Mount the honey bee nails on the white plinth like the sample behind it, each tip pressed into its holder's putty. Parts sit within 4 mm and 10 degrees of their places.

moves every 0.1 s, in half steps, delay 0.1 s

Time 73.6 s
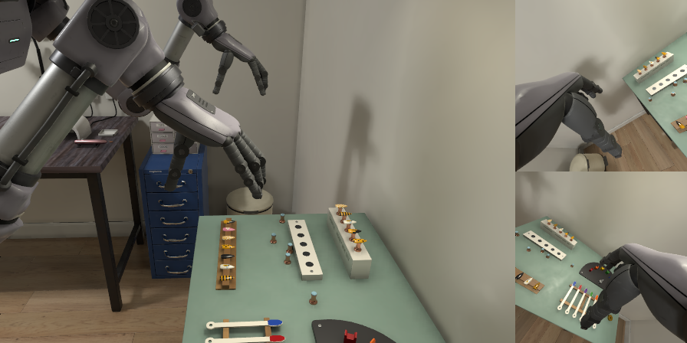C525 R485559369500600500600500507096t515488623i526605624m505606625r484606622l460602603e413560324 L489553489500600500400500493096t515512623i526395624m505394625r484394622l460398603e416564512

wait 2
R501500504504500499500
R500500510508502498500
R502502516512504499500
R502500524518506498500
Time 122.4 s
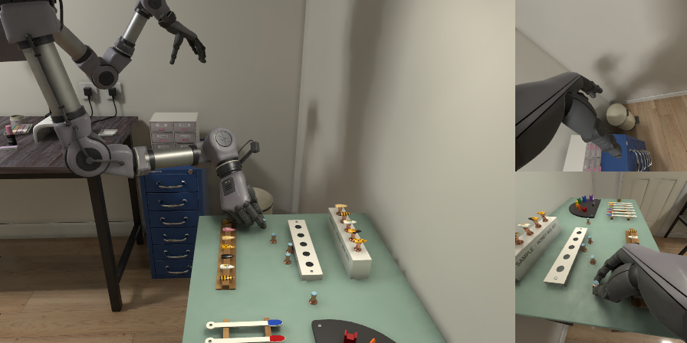C525 R504627453555584504489512401000t515537625i521558626m505543575r489540567l473538560e403583451 L437553604500600500413500451096t515512623i526395624m505394625r484394622l460398603e361564594

R502496500t501506499i500495499m500500497r500500497l500500497
R502484500m500500497r500500497
R507470497m500500497l500500498
R515458495500502500500i500494498r500501498l500501498
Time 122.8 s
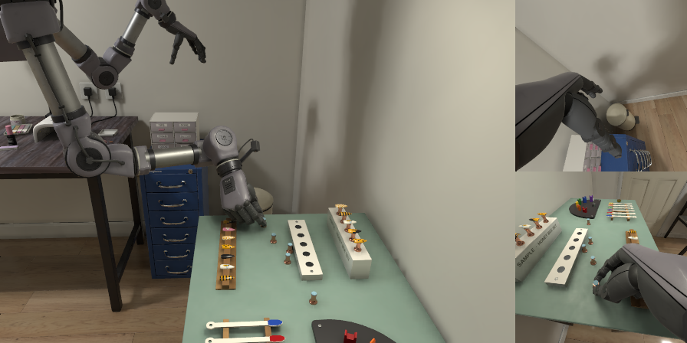C525 R504626453555584504489512401000t515538625i521557626m505543571r489540563l473538557e403583451 L437553604500600500413500451096t515512623i526395624m505394625r484394622l460398603e361564594

R531458490500504500500
R542470486500504500500
R551482482
R553494482500504500500
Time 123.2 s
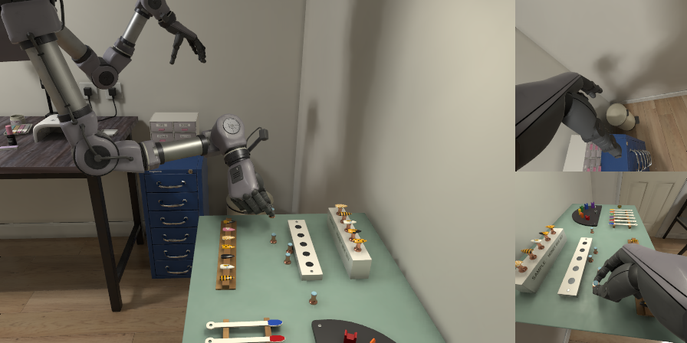C525 R510618451555583503487512402000t515538625i521557626m505543569r488541561l473539555e410582450 L437553604500600500413500451096t515512623i526395624m505394625r484394622l460398603e361564594

R544500484
R531502490500502500500
R516504493t501505498m500500499r500500499
R509504496l500500499
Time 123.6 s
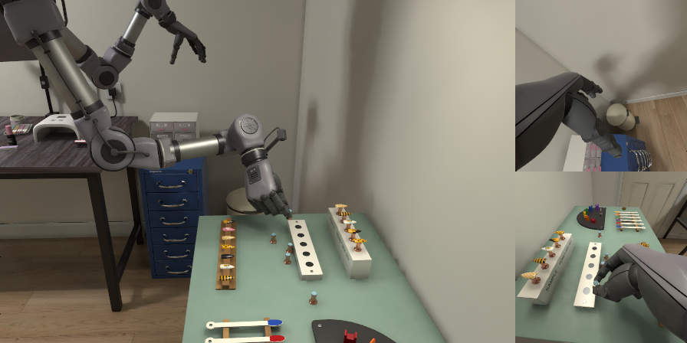C525 R519617448555584502485512402000t515538625i521557626m505543569r488541561l473539555e419579449 L437553604500600500413500451096t515512623i526395624m505394625r484394622l460398603e361564594

R504502499
R502500500
hold
hold
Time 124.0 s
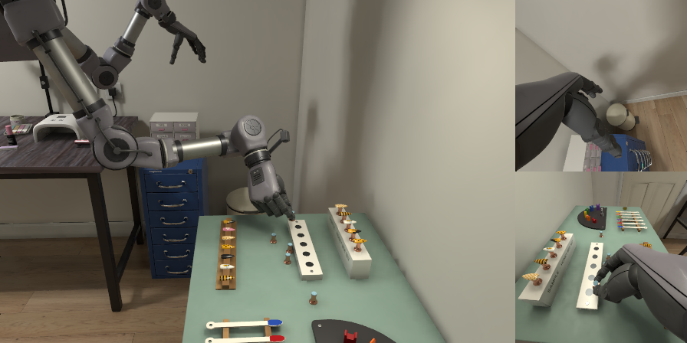C525 R521618447555584502485512402000t514538624i521557626m505543568r488541560l473539554e420578450 L437553604500600500413500451096t515512623i526395624m505394625r484394622l460398603e361564594

R508504502
R516510503
R518512504
R514514503
R508518502
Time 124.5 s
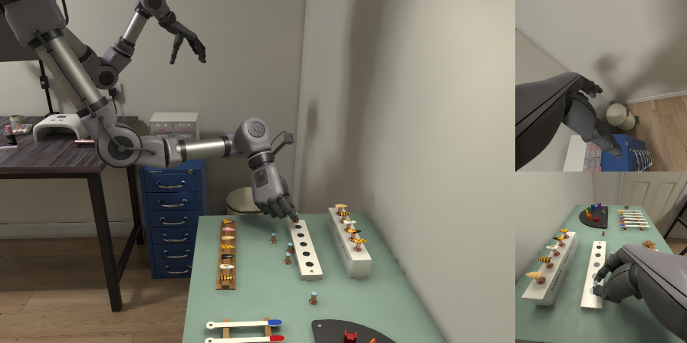C525 R523619448555584502485512402000t514538624i521557626m505543568r488541560l473539554e422577451 L437553604500600500413500451096t515512623i526395624m505394625r484394622l460398603e361564594

R506518501
R502514500
R500510500
hold
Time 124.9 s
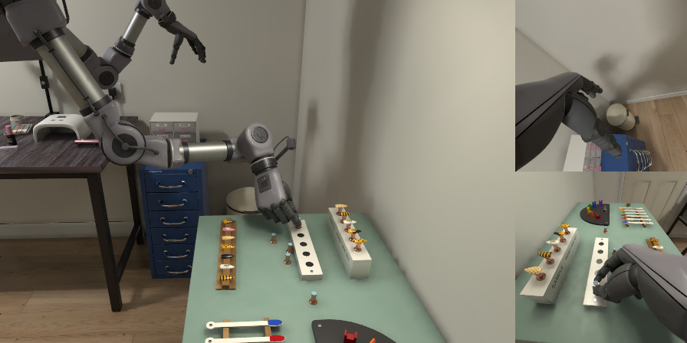C525 R525623448555584502485512402000t514538624i521557626m505543568r488541560l473538554e424576452 L437553604500600500413500451096t515512623i526395624m505394625r484394622l460398603e361564594

Rt502504499
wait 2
Rt501502499i500498499
R500500500t499500500i500500501
Ri500501500
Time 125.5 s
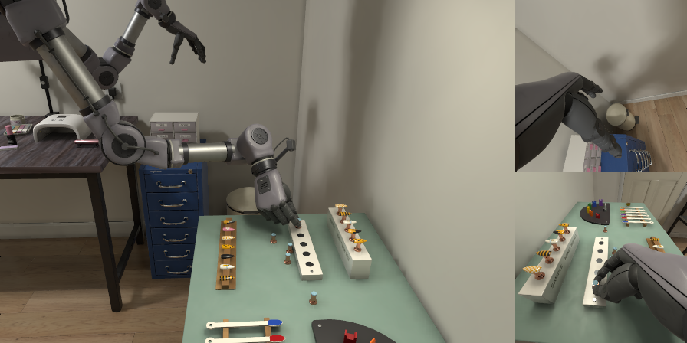C525 R525624448555584502485512402000t515538624i521557625m505543568r488541560l473538554e424576452 L437553604500600500413500451096t515512623i526395624m505394625r484394622l460398603e361564594

Rt500499500
Rt500499500i500501499
Rt500498500i500502500
Rt500495500i500505500
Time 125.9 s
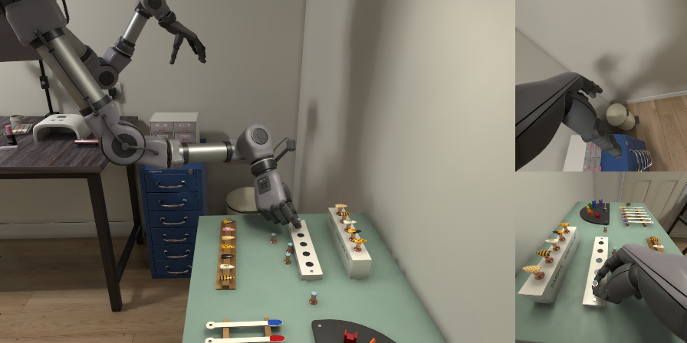C525 R525624448555584502485512402000t515537624i521558625m505543568r488541560l473538554e424576452 L437553604500600500413500451096t515512623i526395624m505394625r484394622l460398603e361564594

Rt501492500i501506500m500500503r500499503l500499503
Rm500500505r500499504l500499504
Rt500496500r500499504
Rm500500503r500500503l500500502
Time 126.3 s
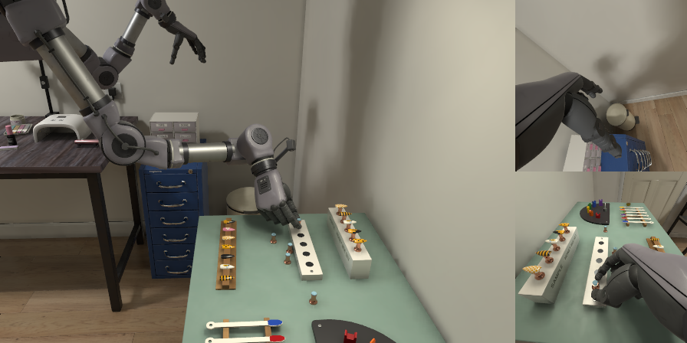C525 R525624448555584502485512402009t515530625i522564625m505543571r489540563l473538557e424576452 L437553604500600500413500451096t515512623i526395624m505394625r484394622l460398603e361564594

Rl500500502
R498494500
R492486498
R481474492500496500500
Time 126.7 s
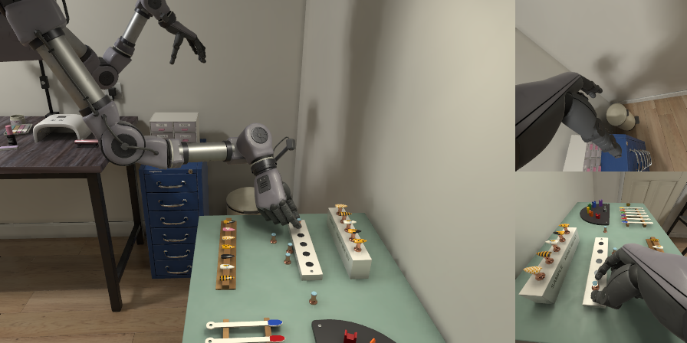C525 R524623448555583502485512402011t515528625i522565625m505543574r489540566l473538560e423576452 L437553604500600500413500451096t515512623i526395624m505394625r484394622l460398603e361564594

R467462483500488500500
R453466470500480498500
R444486456500474498500
R444504454500472500500
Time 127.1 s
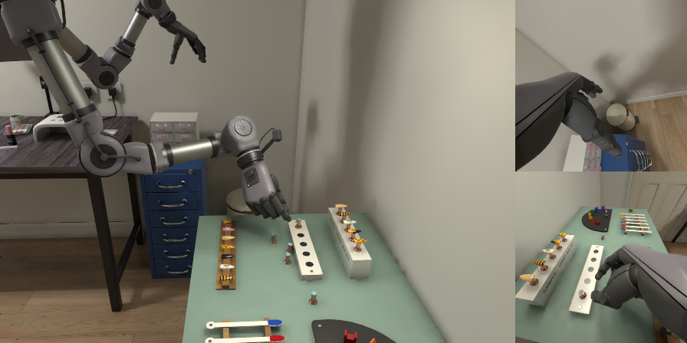C525 R516616443555583509496513401011t515528625i522565625m505543574r489540566l473538560e415580443 L437553604500600500413500451096t515512623i526395624m505394625r484394622l460398603e361564594

R451514457500472500500
R466516469500476498500
R478516479500480500500
R488512489500488500500
